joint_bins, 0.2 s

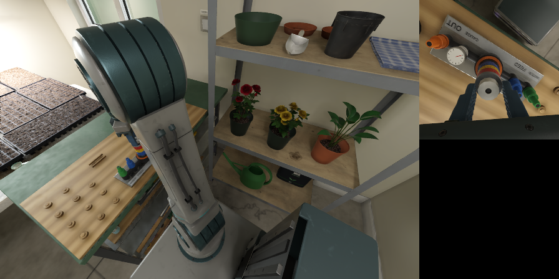R joints 12 7 -2 115 0 58 -57, 447 -98 993, 0 0 -100, -68 73 0, 37. Torso joints 449. Base. Camera -33 85 1458, 37 -55 -75, -83 -56 0

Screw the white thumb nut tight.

134 128 134 128 127 128 47 86 128 128 128 128
